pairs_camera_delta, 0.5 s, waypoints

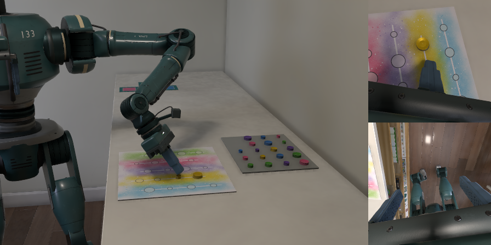R -446 -69 907, 0 95 33, -90 15 -42, 110. L -16 128 1097, 56 82 13, -25 32 -91, 0. Base. Camera 510, 0 -95 -33

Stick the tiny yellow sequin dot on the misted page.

L: position x=+0 y=+9 z=+3
